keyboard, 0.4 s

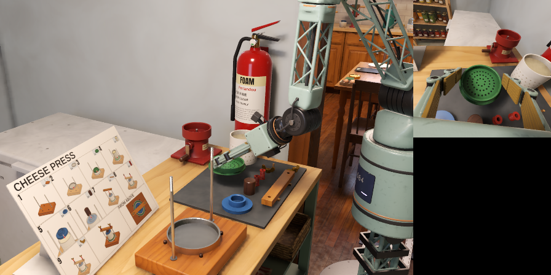R 80 598 1295, -58 61 54, 68 0 73, 119. Base. Camera 1582, 0 38 93, 100 -1 0

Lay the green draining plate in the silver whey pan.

> d16 r52 s75 q3 x9
